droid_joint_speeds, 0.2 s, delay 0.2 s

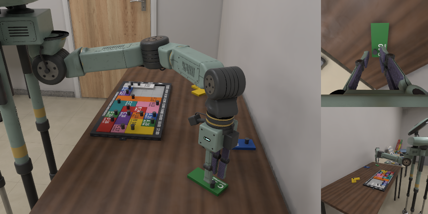R joints 8 99 90 72 81 93 155, 672 -431 58, 0 0 -100, 82 57 0, 28. Torso joints 548. Base. Camera 452 -954 517, 14 89 -44, 99 -15 1

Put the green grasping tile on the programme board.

[0.00, -0.05, 0.04, 0.01, 0.03, -0.05, 0.00, 0.77, 0.000, 0.000, 0.000, 0.00]
